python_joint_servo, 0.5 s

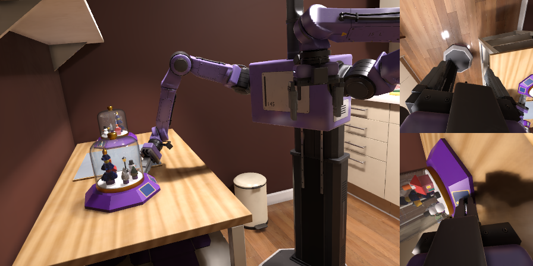R joints 120 26 -25 100 -92 66 97, 531 -426 30, 72 36 -59, -53 -26 -81, 8. L joints 149 68 57 128 79 119 -120, 361 250 302, 0 0 -100, 71 -71 0, 94. Torso joints 757. Base. Camera 1022 619 459, -60 -76 -24, -77 63 -10
right.servo_j([2.101, 0.456, -0.441, 1.742, -1.599, 1.150, 1.687])
right.gripper.move(0.008)
left.servo_j([2.603, 1.188, 1.001, 2.226, 1.383, 2.084, -2.103])
left.gripper.move(0.094)
torso.move(0.757)
base.move(0.000, 0.000, 0.000)

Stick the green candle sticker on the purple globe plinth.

right.servo_j([2.100, 0.350, -0.465, 1.730, -1.592, 1.047, 1.838])
right.gripper.move(0.005)
left.servo_j([2.598, 1.184, 1.000, 2.218, 1.384, 2.079, -2.105])
